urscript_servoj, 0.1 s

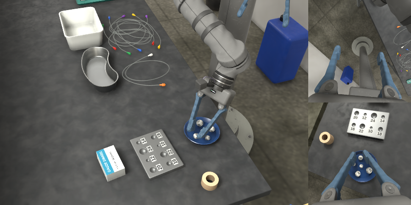R joints 81 -12 -108 47 -142 81 -114, 704 77 44, 51 -17 -85, -31 -95 0, 22. L joints 94 42 -72 125 -124 133 -142, 388 150 292, 0 0 -100, 3 -100 0, 124. Camera 1331 223 799, -64 -30 -71, -43 90 1
servoj([1.4174, -0.2030, -1.8819, 0.8154, -2.4839, 1.4128, -1.9961]) # right
rq_move(209) # right
servoj([1.6441, 0.7380, -1.2562, 2.1774, -2.1665, 2.3204, -2.4824]) # left
rq_move(0) # left

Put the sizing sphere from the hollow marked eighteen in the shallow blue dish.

servoj([1.5032, -0.1704, -1.8775, 0.9250, -2.4599, 1.4861, -1.9916]) # right
rq_move(162) # right
